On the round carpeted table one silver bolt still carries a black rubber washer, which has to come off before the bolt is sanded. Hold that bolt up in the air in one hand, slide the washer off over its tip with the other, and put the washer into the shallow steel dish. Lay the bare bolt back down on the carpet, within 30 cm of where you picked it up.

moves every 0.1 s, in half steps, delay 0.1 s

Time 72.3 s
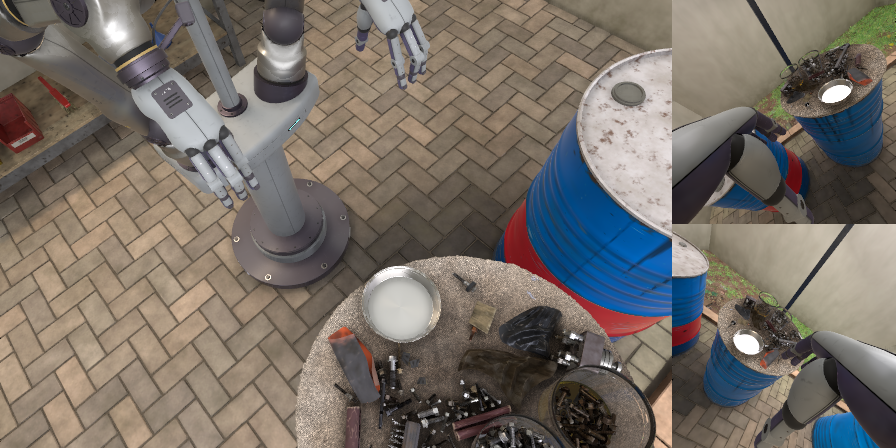C562 R445626344500600501566500425106t516488636i528615637m506616638r482616634 L506641406499600499435500576106t517512636i528385637m505384638r482384634

hold
Rm500498500
Rm500480500r501490502
Rm500458495r504459498
Rm500436476r506431479
Rm500442461r505432459
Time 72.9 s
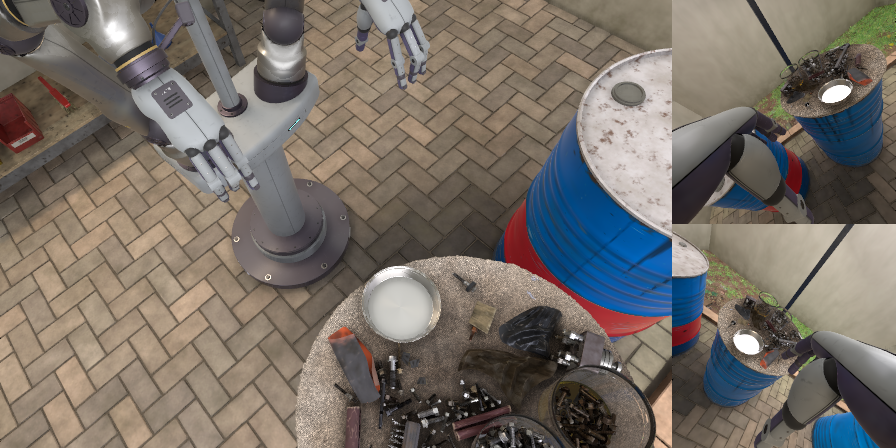C562 R445626344500600501566500425089t516488636i528615637m506572632r486574632 L506641406499600499435500576106t517512636i528385637m505384638r482384634

Rr503459464
Rr501483474
Rr500495488
Rr500497492
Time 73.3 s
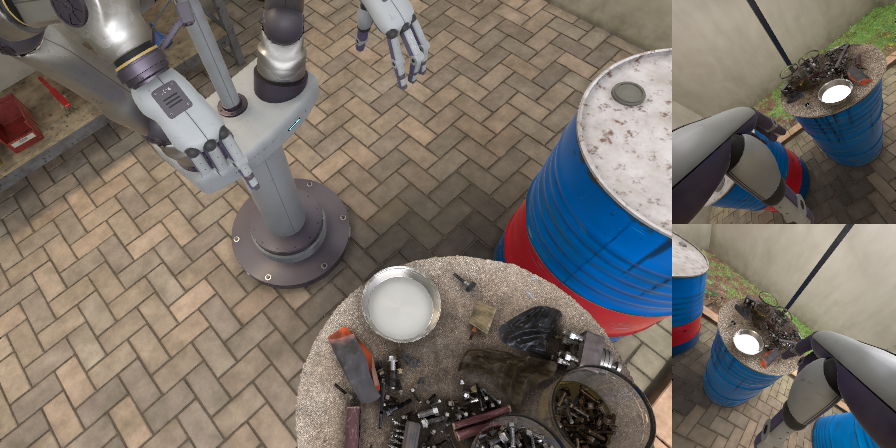C562 R445626344500600501566500425072t517488636i528615637m505537599r489532592 L506641406499600499435500576106t517512636i528385637m505384638r482384634

Rm500499499 Lm500501500
Lm500519500r501510502
Lm500542495r504541499
Lm500564476r506569479
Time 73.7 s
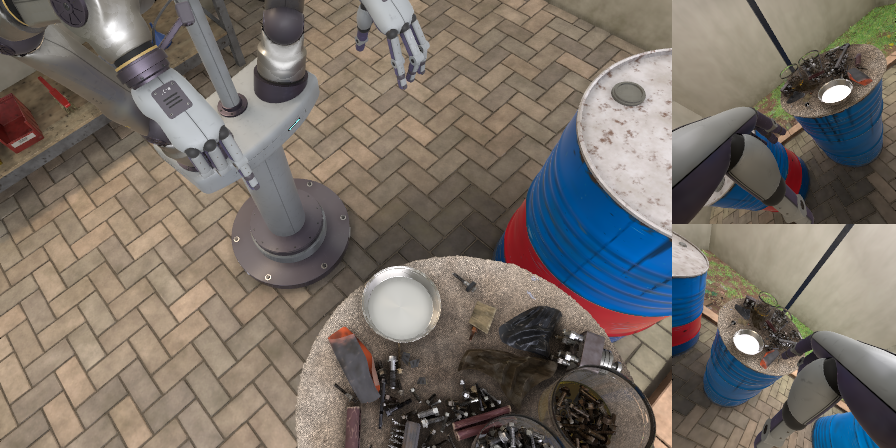C562 R445626344500600501566500425071t517488636i528615637m505536598r489530588 L506641406499600499435500576101t516512636i528385637m505404638r484399636

Li500501500m500559461r505568459
Lr503541463
hold
Lr500505490
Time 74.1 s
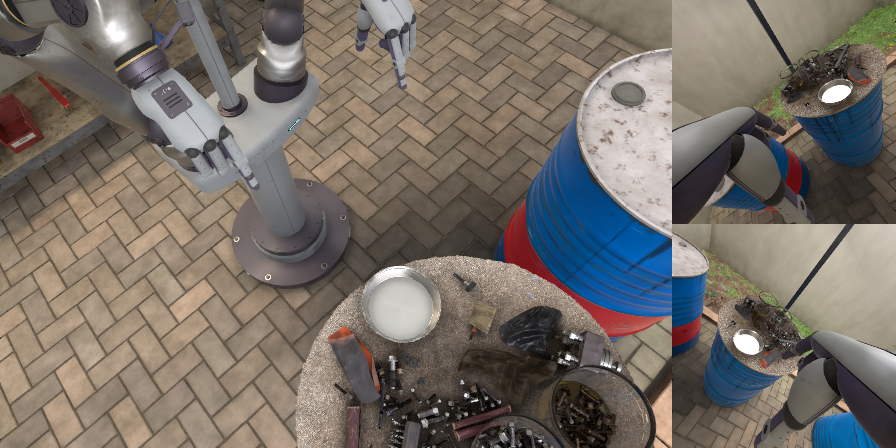C562 R445626344500600501566500425071t517488636i528615637m505536598r489530588 L506641406499600499435500576072t517512636i528386637m505463600r489466597

Ri500499500 Li500501500r500503492
R508502500500496500500t500506501i499494501 L499502499501500501500t500495501i499508501
R521506498499490501500t500511501i499488501 L499508499503502503500
R541512494497484503500t500512501i499486501 L497514497504504504500t500494501i499507501r500501499
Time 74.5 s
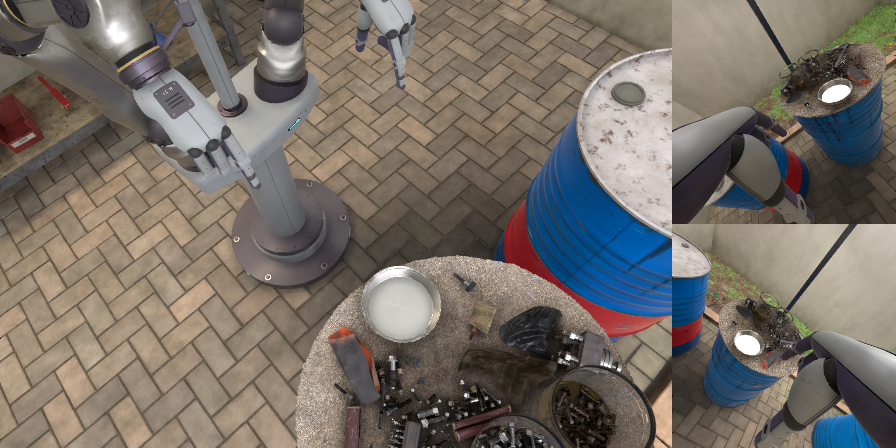C562 R449627344500600500570500428059t517496637i527606639m505536598r489530588 L506642406498600501435498576063t517508637i528393638m505463599r489469589

R555518490496478504500t500512500i499489500 L496516496505506507500t500494500i500505500
R567528485495474506500t500512500i499490500 L493518493506508508500t500495500i500504500
R578536482493468505500t500511500i499490500 L492522490505510510500t500496500i500504500
R585544477493466505500t500512500i499490500 L494522489503510511500t500495500i500504500
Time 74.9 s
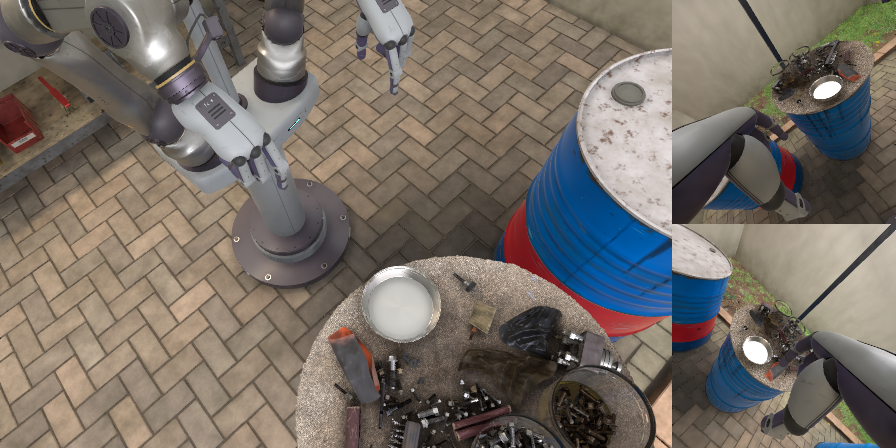C562 R462633341496600496582501442040t517508637i526594639m506536598r489530588 L504645405493600504440492580055t517502637i527398638m506463599r489470589

R584548476492466503500t500511500i499490500 L495518487503510511500t500495500i500504500
R582554475490466502500t500510500i499489500 L496516486503510511500t500495500i500504500
R578556474490468502500t500509500i499493500 L498512485501510511500t500495500i500504500
R578558474489468501500t500507500i500493500 L499510483498512511500t500495500i500504499
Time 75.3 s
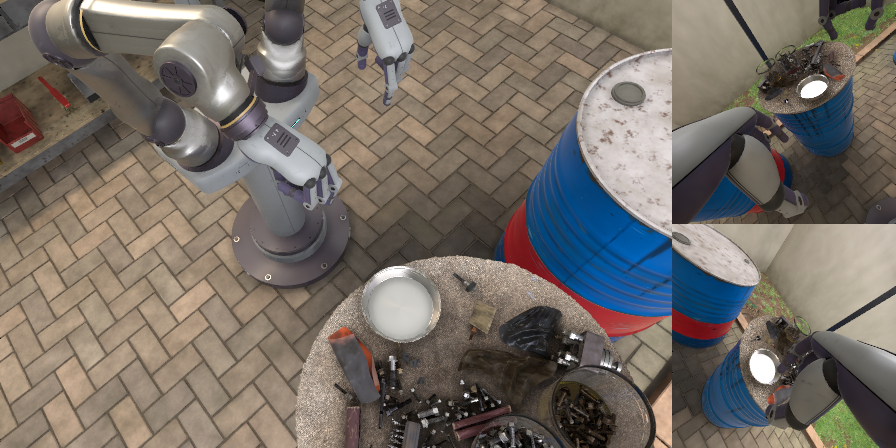C562 R482646334495599487594500467020t517522637i525580639m506536598r489530588 L503649401484598507448485584045t517495637i527404638m505463599r489470589

R578560476490468499500t500502500 L499508480496512510500t500496498i500504496
R577560478487468499500i500496499 L500506479493510510500t500495494i500505491
R577564478487466499500t500504499i499494498m500499498r500500499 L503504479492510509500t500495490i500505490
R577564481486466498500t500502500i500500499m500500501r500500501 L505500480492510509500t500496491i500505490
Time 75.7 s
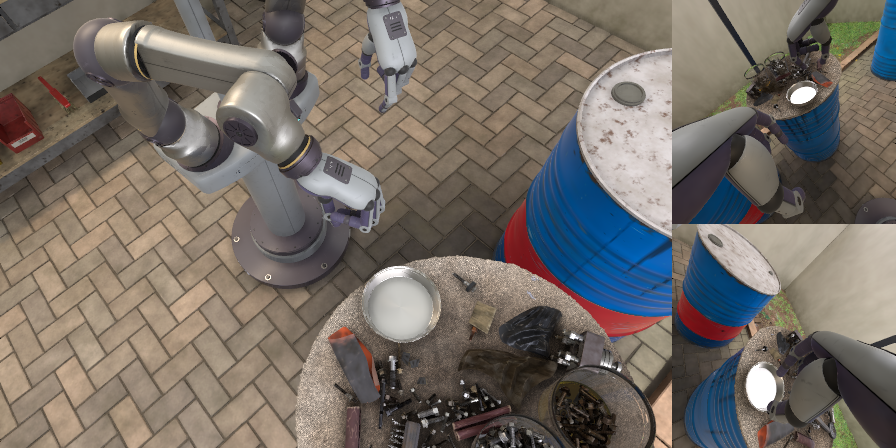C562 R499660329500598478600498492013t517525637i525574637m506536597r489530588 L503650397478597504457486589035t517488629i526410629m505463599r489470589

R577562483486468498500i500502501m500500501r500500501 L505502477491508510500t500496490i500505490
R579560488484468497500i500503501 L505500477489508509500t500494490i500505490
R577558489483470495500 L507498477489508506500t500494491i500504490
R577556492483470495500 L509498478489508506500t500494494i500504493
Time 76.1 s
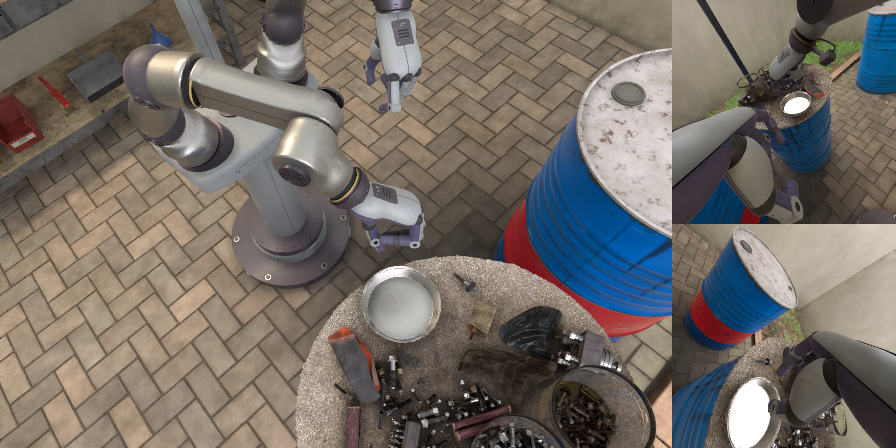C562 R514671326507595468599497513015t517525637i525577638m505536599r489530589 L504650392472596499462490592026t517482619i526416617m506463599r489470589

R582554493483470492500 L507498477488508508500t500495497i500504497
R583552492480472490500 L509496476486508506500t500495498i500505499
R582554493480472490500 L510498477487508505500t500496498i500505500
R576552491480476490500 L509498478487506505500t500496498i500505500
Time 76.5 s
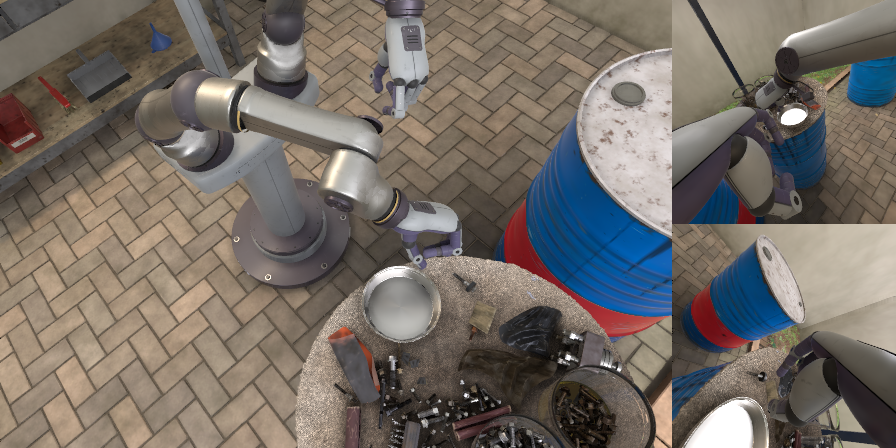C562 R533683325521588458594495535015t517525637i525577638m505536599r489530589 L506649386468594492469498595017t517476615i526422614m506463599r489470589

R563546487481482488500 L509498481489504503500t500496498i500505500
R550542486485486489500 L506496484490504502500t500496498i500505500
R538540485490492493500 L506498487492504503500t500496499i500505500
R524530489494496495500 L505498491494502503500t500496500i500505500
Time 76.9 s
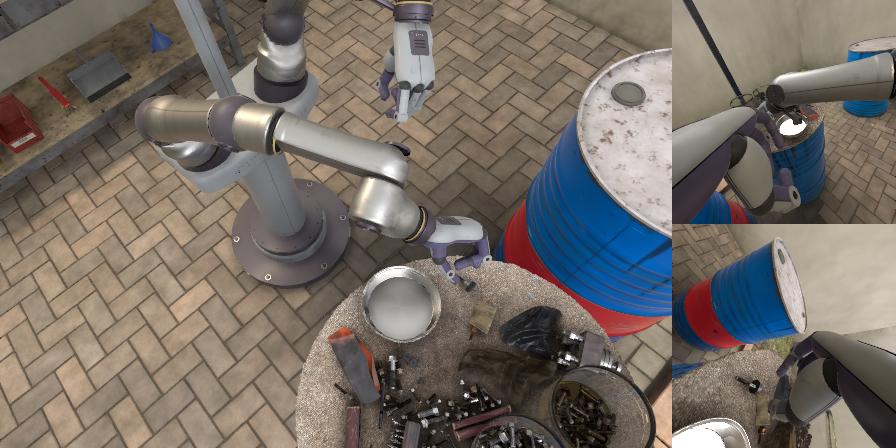C562 R545693321531581451589493545015t517525637i525577638m505536599r489530589 L507649382465593486472504596008t517470613i525429614m505463599r489470589

R512522492 L503500494496502502500t500496500i500505500
R505512494 L498500496i500505500
R503508500499500499500 Lt500497500i500505500
Lt500497500i500505500
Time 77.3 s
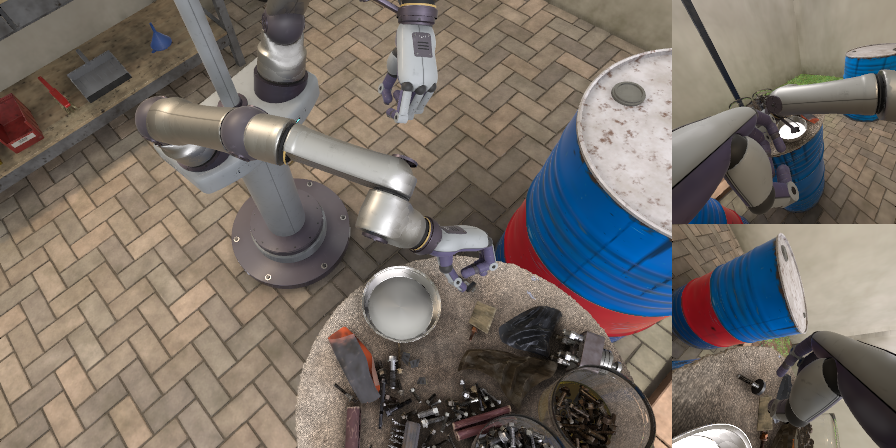C562 R546696320533580450589492546015t517525637i525577638m505536599r489530589 L507648382465592485473506596002t518467613i524434614m505463599r489470589

Lt500497500i500505500
Lt500497500i500505500
Lt500497500i500505500
Lt500496500i500505500
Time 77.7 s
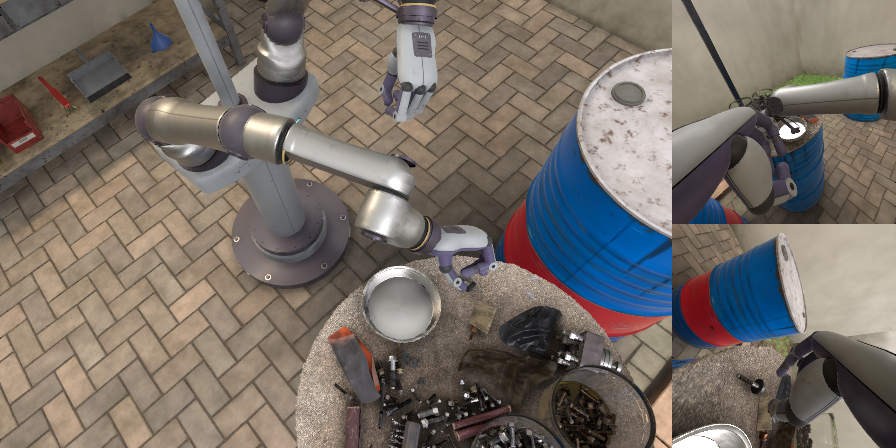C562 R546696320533580450589492546015t517525637i525577638m506536599r489530589 L507648382464592485473505596000t518463613i524441614m505463599r489470589

Lt500496500i500504500
Lt500496500
R500502500 Lt500496500
R500506500500498500500 Lt500496500i500501500
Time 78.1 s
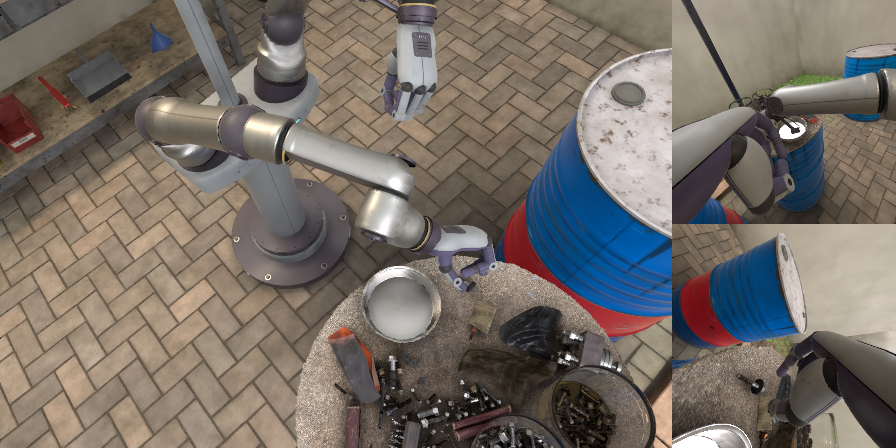C562 R546696320533580450589492546015t517525637i525577638m505536599r489530589 L507648382464592485473505596000t517458613i523444614m505463599r489470589

R500508503 Lt500496500
R500510503
R502510504 Lt500496499
R500512503501498501500 Lt500501498m500500499r500500499
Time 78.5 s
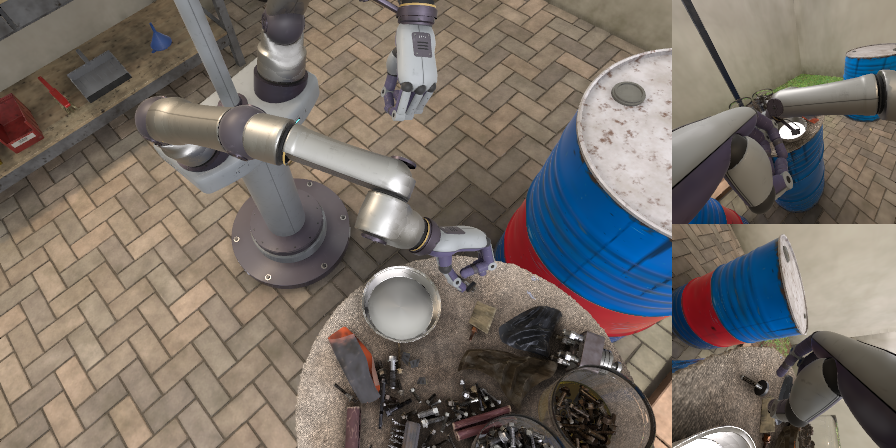C562 R546698321533580450588492547015t517525637i525577638m505536599r489530589 L507648382464592485473505596000t517456614i523444615m505463599r489470589

R499512504 Lt500500498i500503498m500502496r500501496
R499510501500500500500 Lm500502495r500502495
R499510501 Lm500502495r500501495
R499512501 Lm500502495r500501495
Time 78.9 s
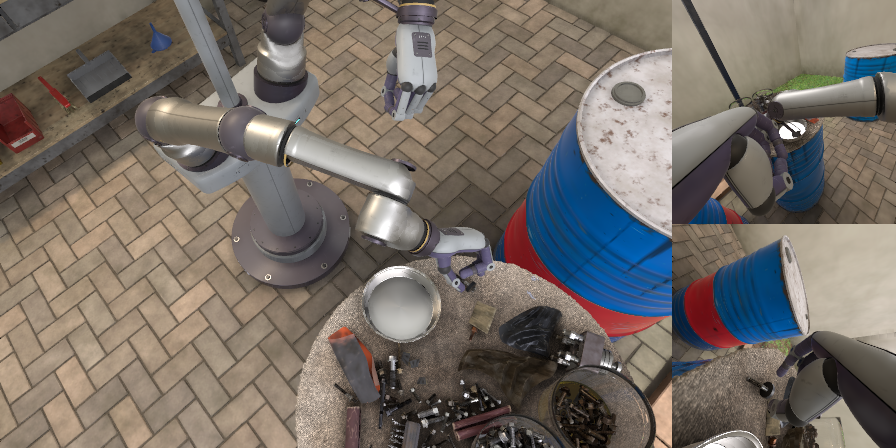C562 R546701322533581451588493547015t517525637i525577638m506536599r489530589 L507648382464592485473505596000t517457613i523445614m506465593r489471583

R499510501 Lm500501495
R501510499 Lr500500497
R504510496 Lr500500498
R504512496
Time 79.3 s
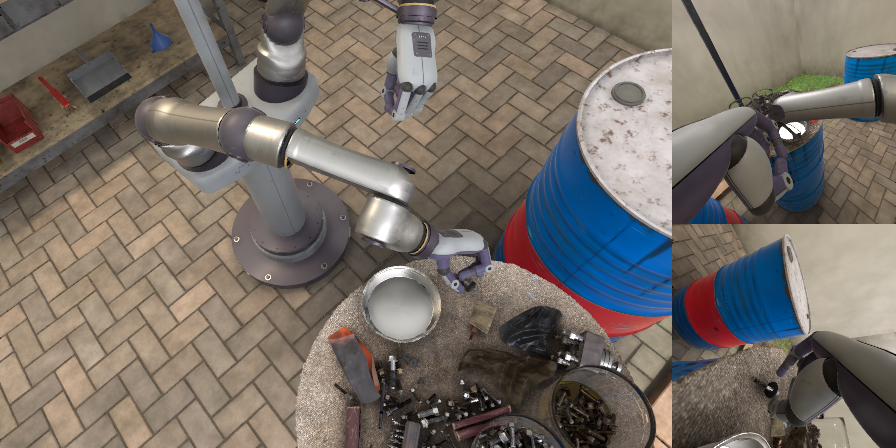C562 R547703321533581451588493547015t517525637i525577638m505536599r489530589 L507648382464592485473505596000t517457613i523445614m505466589r489471580

R503508494 Lr500500499
R504510496
R504510496
R504510496
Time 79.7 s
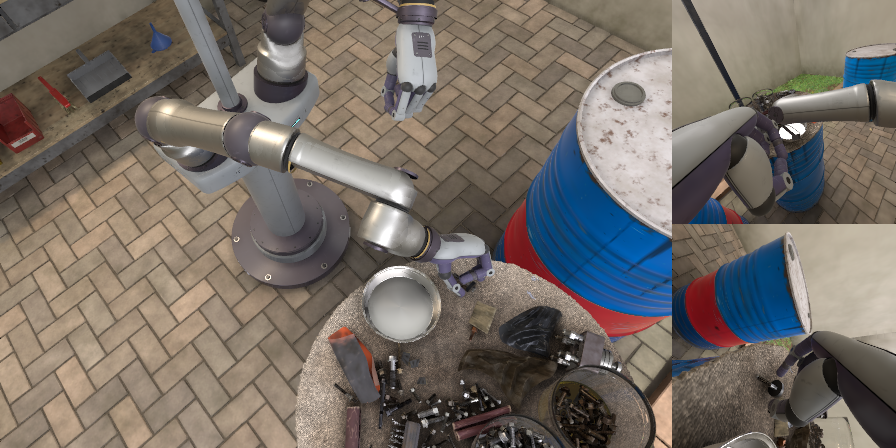C562 R547705320533581451588493547015t517525637i525577638m506536599r489530589 L507648382464592485473505596000t517457613i523445614m506466589r489471579

R504508496
R504510498
R504510496
R499500501
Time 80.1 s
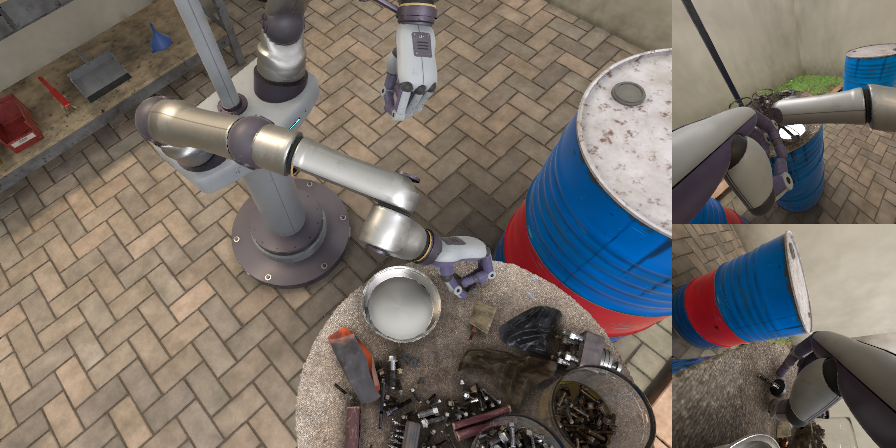C562 R548706319534580451588492547014t517525637i525576638m506536599r489530589 L507648382465592485473505596000t517457613i523445614m505466589r489471579

hold
R499500501
hold
hold
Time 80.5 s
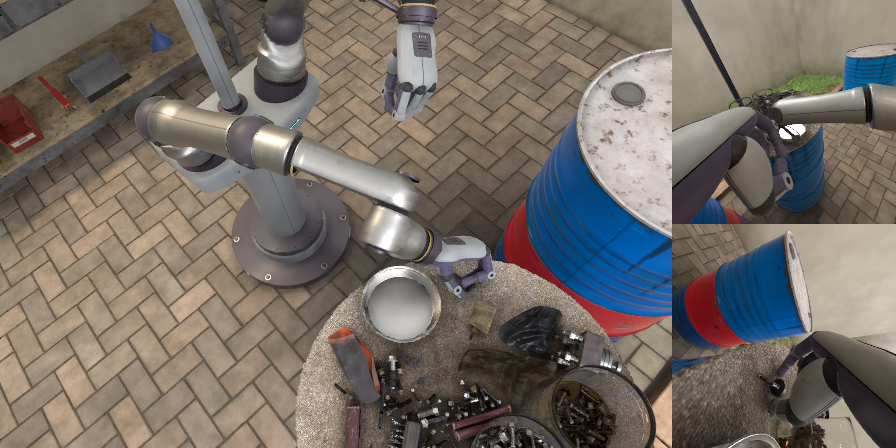C562 R548706320533581451588493547015t517525637i525577638m505536599r489530589 L507648382464592485473505596000t517457613i523445614m506466589r489471579

hold
R500498500
R500496500t500504500i500497500
Rt500506500i500495500
Rt500506500
Rt500505500i500495500
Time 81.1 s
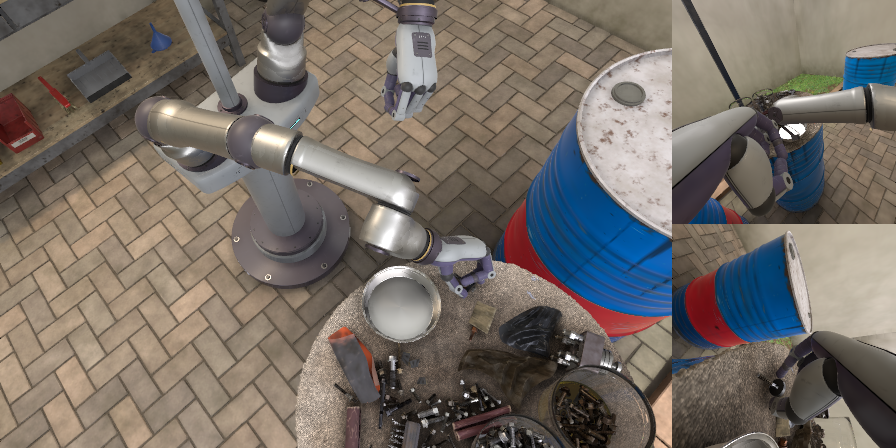C562 R548705320533581451588493547007t517531637i524572638m506536599r489530589 L507648382464592485473505596000t517457613i523445614m505466589r489471579

Rt500505500i500495500
Rt500502500i500495500
Rt500503499i500497499m500500499r500500499
Rt501509497i499492497m500499496r500499496
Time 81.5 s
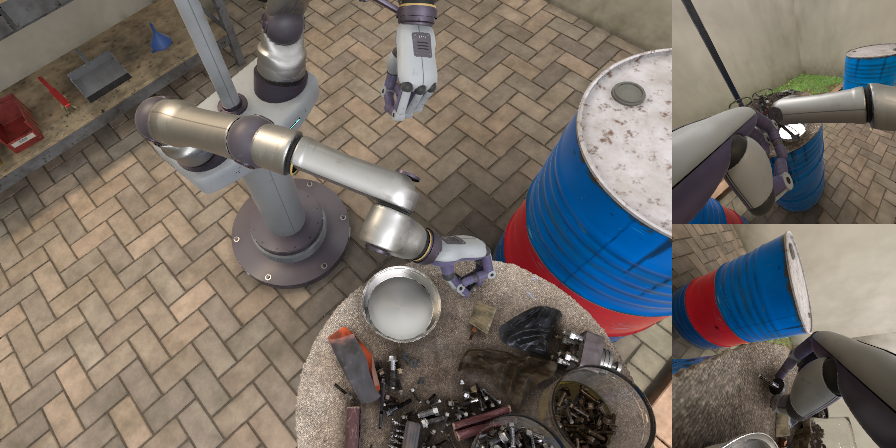C562 R548705320533581451588493547004t516532637i524570638m506536598r489530588 L507648382464592485473505596000t517457613i523445614m506466589r489471579

Rt502515495i499487495m500498495r500498495
Ri499486495m500498495r500499495
Rt502514496i499486495m500498495r500499495
Rm500498495r500499495
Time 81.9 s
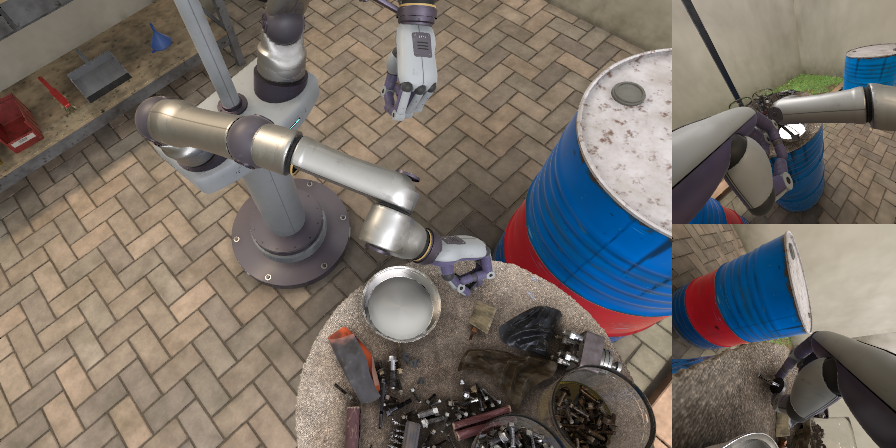C562 R548705320533581451588493547000t515534636i524569638m505534592r489529581 L507648382464592485473505596000t517457613i523445614m506466589r489471579

Rm500498495r500499495
Rm500498495r500499495
Rm500499495r500499495
R499498501m500499495r500499495 L499502499
R497490503m500499495r500500495 L493508493497506503500
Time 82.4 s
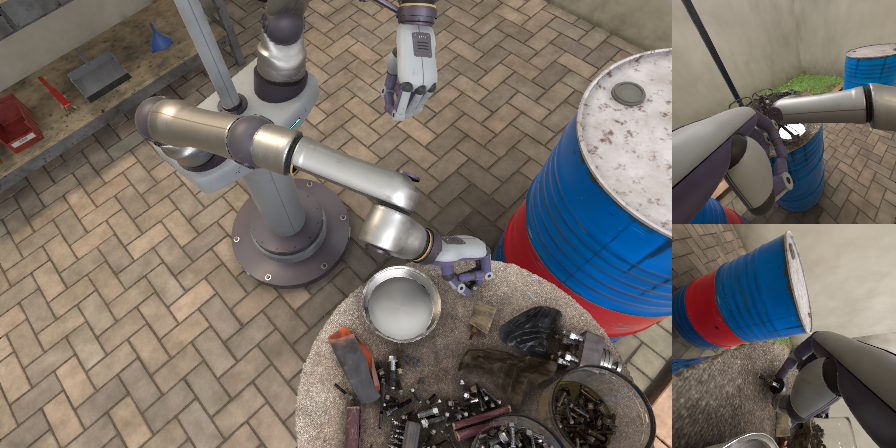C562 R548705320533581451588493547000t515534636i524569638m505532586r489527574 L507649381464592485473505596000t517457613i523445614m505466589r489471579

R495480506503500500500t504513497m500499495 L488514486496512504500
R491472510508500497500 L492512479490514505500
R484464512513500495500m500500497r500500499 L496504472483516506500
R478460510515500495500 L508494467473516506500
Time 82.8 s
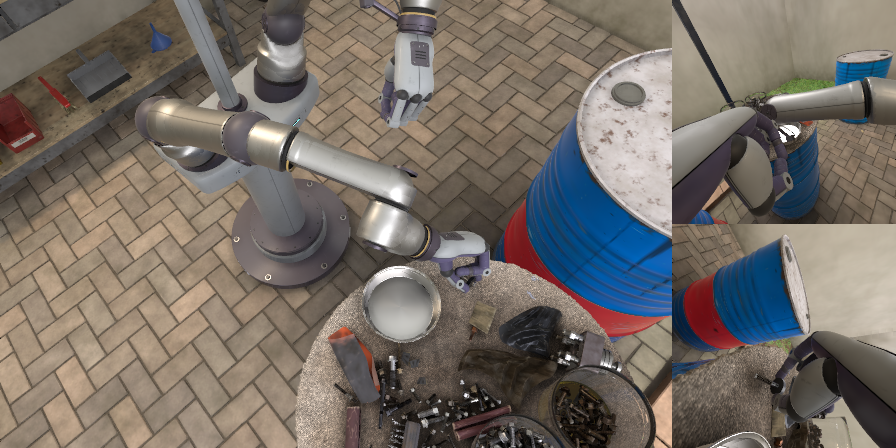C562 R546699322535582455588488547000t516534637i524569638m506531581r489528571 L505650377459590482482512598000t517457613i523445614m506466589r489471579

R473462506519498493500m500501497 L518486465468514503500
R470460500521498492500 L527482465463512502500
R469464496521498492500 L529486465463510502500
R467462495519496491500 L529494465463508502500
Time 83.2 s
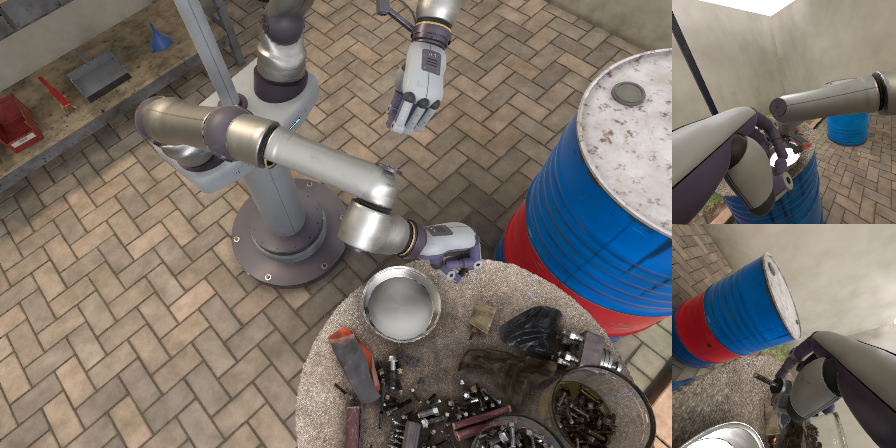C562 R540691323540586468586477545000t516534637i524569638m506532578r489527571 L510647368456582463492537593000t517457613i523445614m505466589r489471579

R466462493519496491500 L525502463465508503500
R464460492518496489500 L519510461463510505500
R464460489518496489500 L512520460464510507500
R464462486518494489500 L507526460464510510500
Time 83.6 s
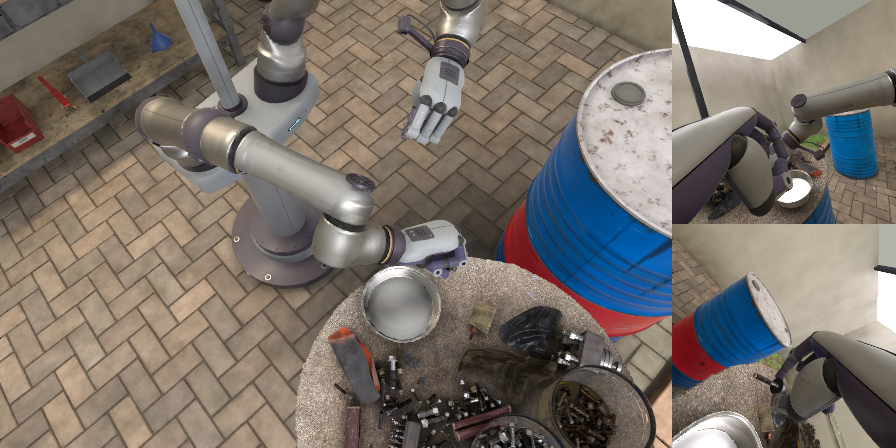C562 R532682322548586480583464543000t516534637i524569638m506532578r489527571 L514648359451568446496560580000t517457613i523445614m506466589r489471579

R464462486518494486500 L504530460464510510500
R464464489516492485500 L498532463464508510500
R464468489515492487500 L494532465462506512500
R465470488515492487500 L494532465462504512500
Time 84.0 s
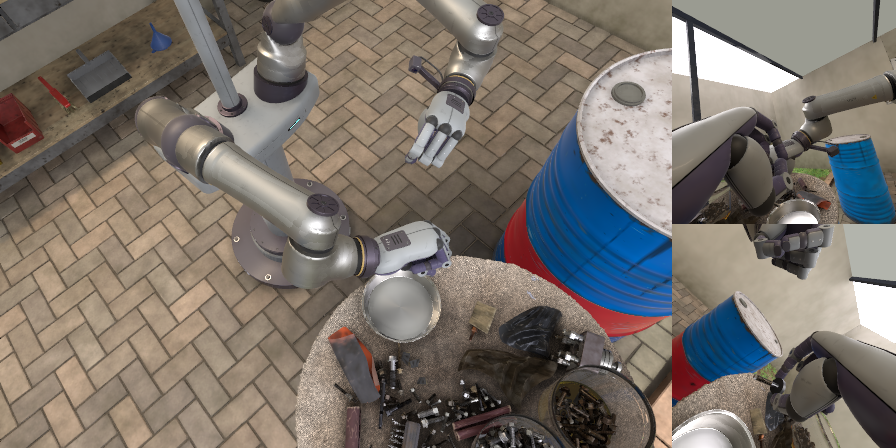C562 R526675320556582491577452542000t516534637i524569638m506532578r489527571 L514653352444551435496577564000t517457613i523445614m505466589r489471579

R470474492515492487500 L494528468462502512500
R473478491515492487500 L494526471462498512500
R474478493515492484500 L493524472464496510500
R476478494515494484500 L492522474465494509500
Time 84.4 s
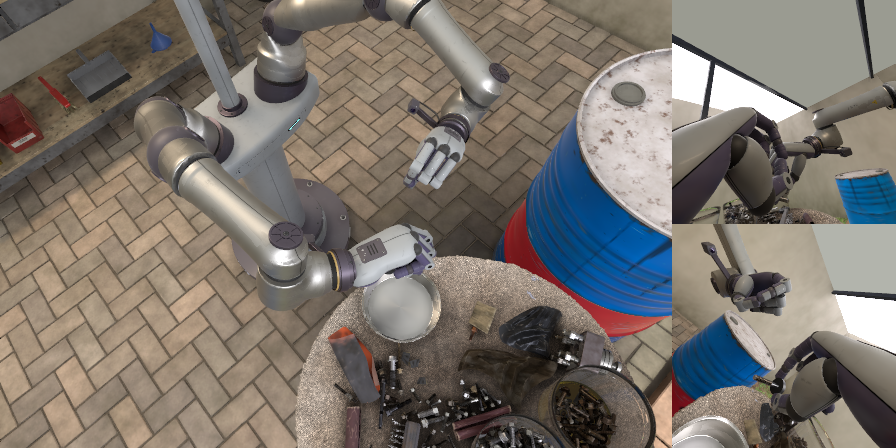C562 R520668318565576503569440541000t516534637i524569638m505532578r489527571 L513657344441526424489591540000t517457613i523445614m505466589r489471579

R477478495513494485500 L495520476465492509500
R477474495512492484500 L495518476464488507500
R479472497512492484500 L493514478465486506500
R480472498509494484500 L491510481469486504500
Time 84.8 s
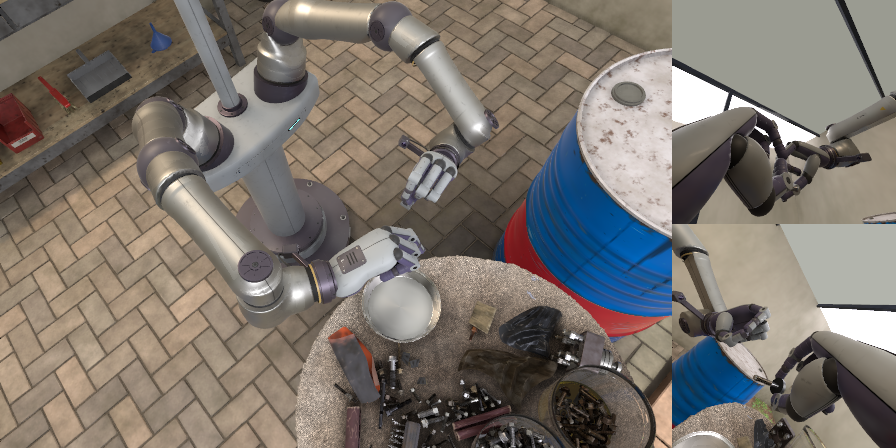C562 R515662317573567514559428538000t516534637i524569638m505532578r489527571 L512660339447502415483598513000t517457613i523445614m506466589r489471579

R481474497508496485500 L491506483475486504500
R484476499505496488500 L489502485479488502500
R487480496504496490500 L489500485484490499500
R490482499 L488498486490494499500
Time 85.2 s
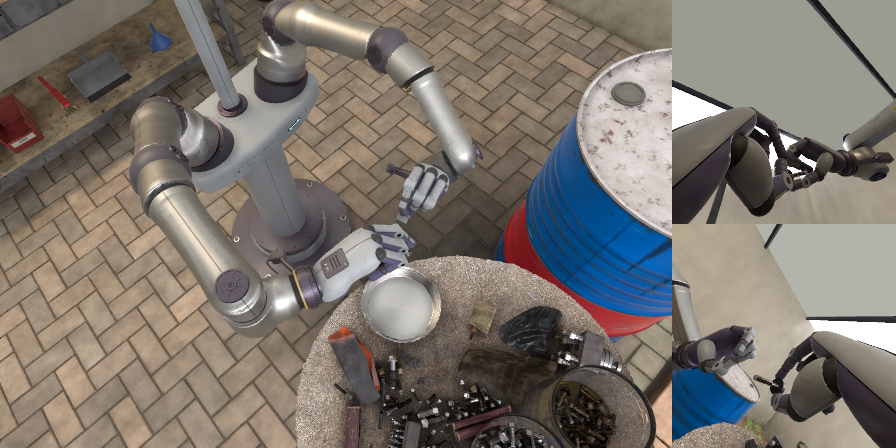C562 R511656317579558519549421536000t516534637i524569638m505532578r489527571 L510660334456485411481598492000t517457613i523445614m505466589r489471579

R493488499501500496500 L488496489494496500500
L494498495496498502500
hold
L500500500
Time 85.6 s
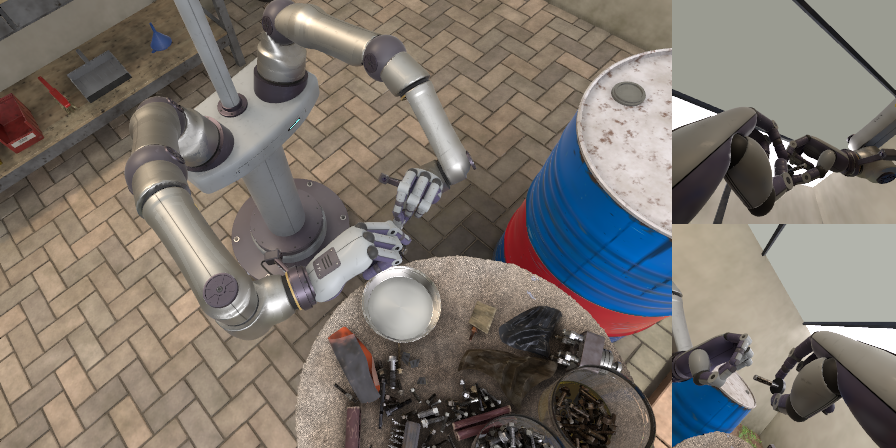C562 R510654317580556520548419535000t516534637i524569638m506532578r489527571 L509660333458481411480597489000t517457613i523445614m506466589r489471579

hold
L496500499
L481498491
L465496482
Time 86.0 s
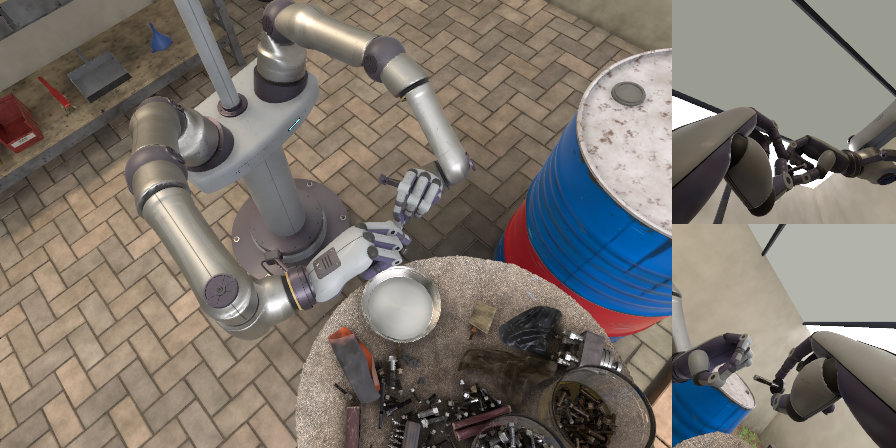C562 R510654317580556520548419535000t516534637i524569638m505532578r489527571 L508660333458481411480597489000t517457613i523445614m505466589r489471579

L459492471
L463490464
L470490465
L480492471
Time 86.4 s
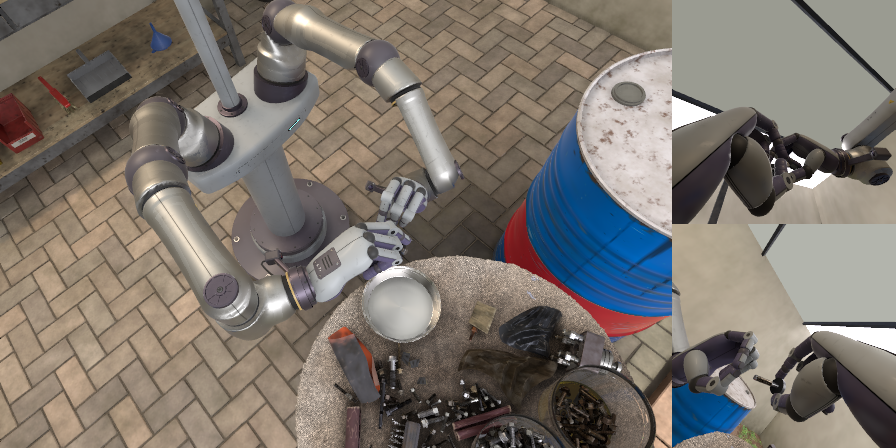C562 R510654317580556520548419535000t516534637i524569638m505532578r489527571 L500658326458481411480597489000t517457613i523445614m505466589r489471579

Rt505514496 L492492479
L501496487
L507496490
L511496491
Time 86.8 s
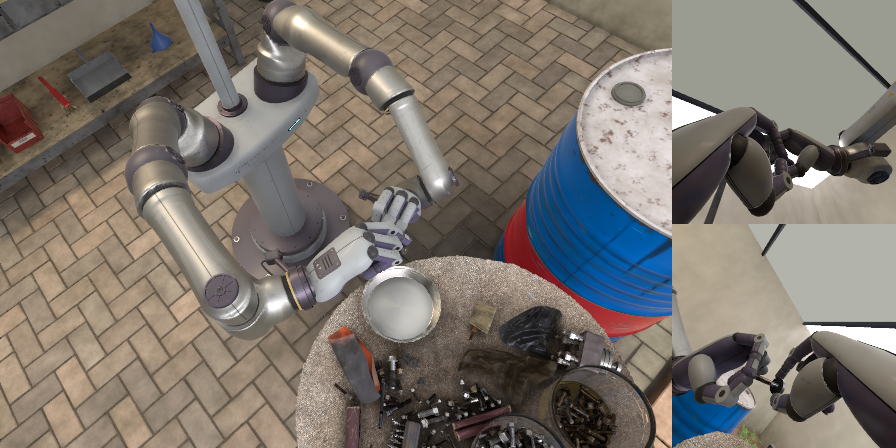C562 R510654317580556520548419535000t518534637i524569638m506532578r489527571 L499656322458481411480597489000t517457613i523445614m505466589r489471579

L511494491
Rt502514496 L510494492t501496498i500503498
L510494492t501491495i499507495m500501499
L511494491t502486491i499511490m500501496r500500497
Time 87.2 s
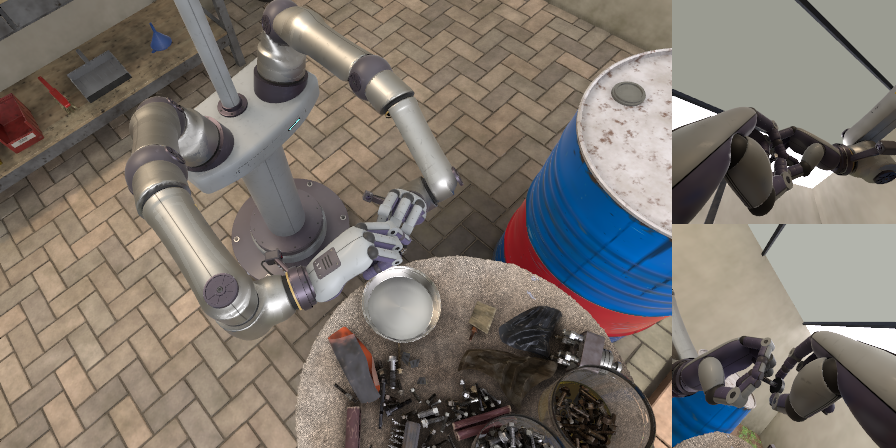C562 R510654317580556520548419535000t517534637i524569638m506532578r489527571 L501655320458481411480597489000t517456612i523447613m505466589r489471579

L511496491t502486491i499511491m500501495r500501495
L510496492i499512490m500501495r500501495
L507498495t502488493i499510492m500501495r500500495
L504500498t502491495i500507495m500501495r500500496
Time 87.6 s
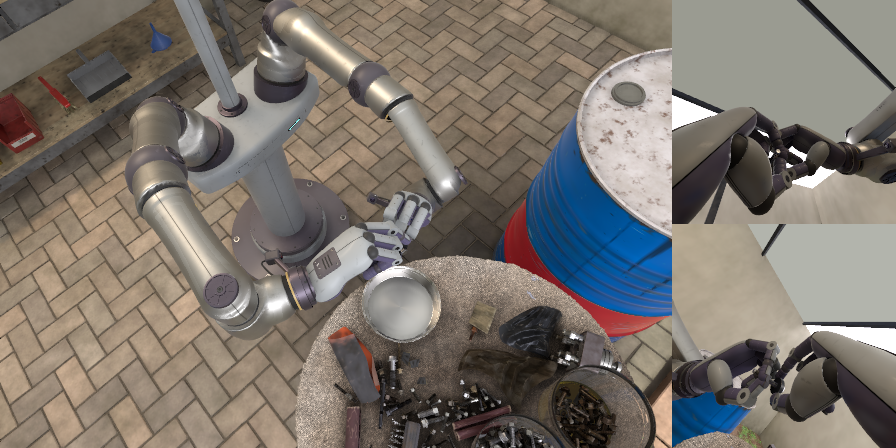C562 R510654317580556520548419535000t517534637i524569638m505532578r489527571 L503654318458481411481597489000t517455612i523447613m505468584r489472574

L499502504t502493496i500505496m500500495
L498502511t502492495i499507495m500500497
L502504521t503490494i500508494
L513504528t503489493i499509492
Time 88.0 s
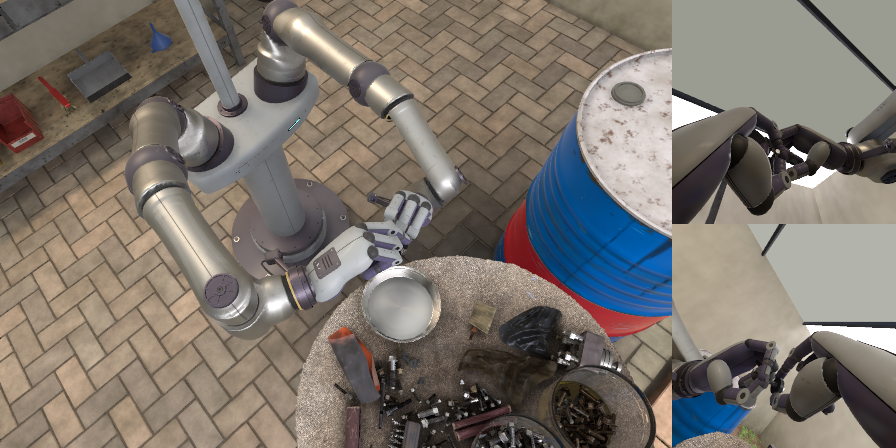C562 R510654317580556520548419535000t518534637i524569638m505532578r489527571 L503655320458481411480597489000t516455612i523447613m506468578r489472571

L523504526t503492495i500506495r500500499
Rt500513496i499485495 L524502521t502494496i499505496
L515502513t503493495i500506495
R500500500500498500500 Lt503491495
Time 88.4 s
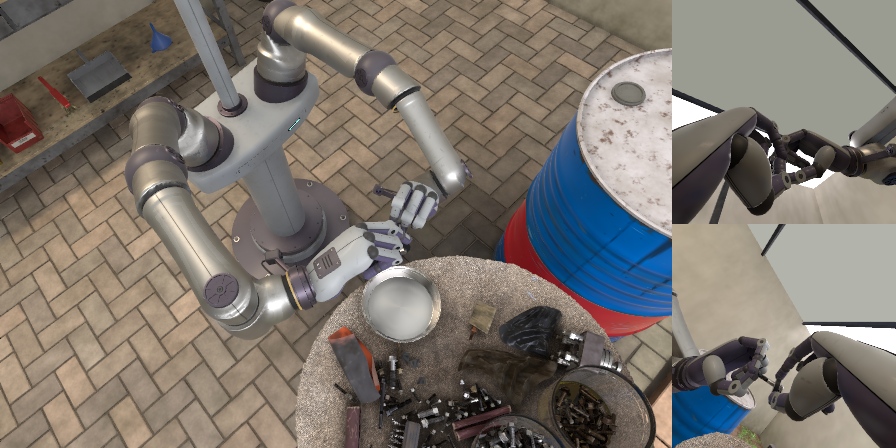C562 R510654317580556520548419535000t517535636i524568637m506532578r489527571 L507656325458481411480597489000t516455612i523447613m506468578r489472570

Lt503489494i499508494
R500500500 Lt503488493i499509493
Lt503487492i499510492
Lt504486491i499511491
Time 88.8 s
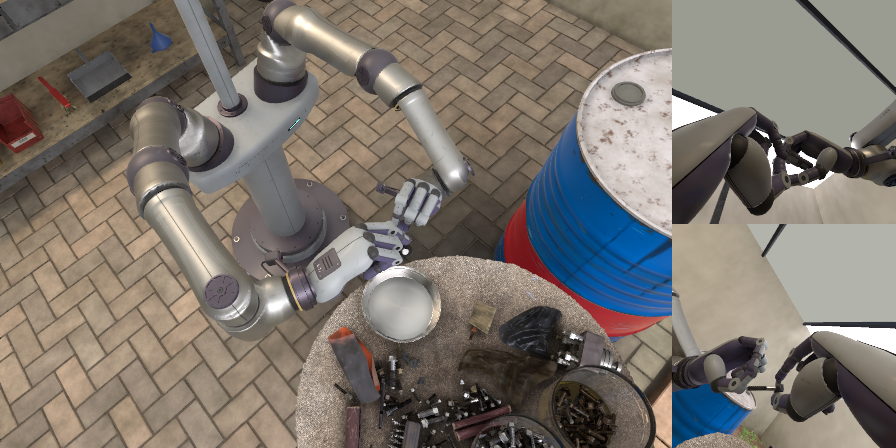C562 R510654317580556521547419535000t516535636i524568637m506532578r489527571 L507656325458481411480597489000t515455612i523447613m505468578r489472570

Lt503491494i499506494m500501498r500501498
Lt503494496i500504496
R499504501504498498500 L496498504501502499500t502499498i500499498m500501503r500501503
R496508504508494500500 L491496510504504498500t501506501i501490501m500499513r500499510
